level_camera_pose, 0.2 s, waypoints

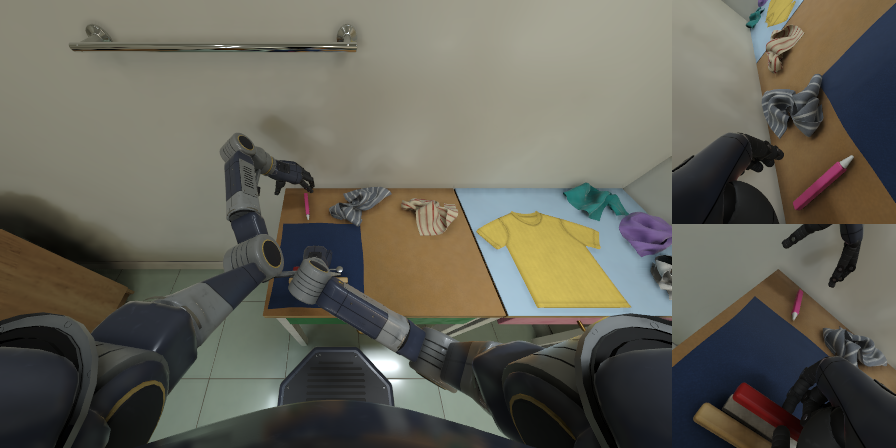R -67 634 278, 0 100 0, 0 0 100, 5, tips 17 32 106, 18 60 108, 7 45 63, -10 42 56, -22 42 51. L -145 565 542, -3 97 25, -99 0 -14, 96, tips 15 12 123, 21 -106 124, 4 -106 125, -13 -107 122, -28 -104 102. Base. Head 0 54. Camera 1447, 0 82 58, 100 0 0
R483658319500600500500500600005t500500500i500500500m500500500r500500500l500500500 L464641385497597525401500486096t500500500i500500500m500500500r500500500l500500500 B500500500 E500500

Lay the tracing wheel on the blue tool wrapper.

R483660319500600500499500600000t500504498i501493496 L464641385496597525401500486096 E499500
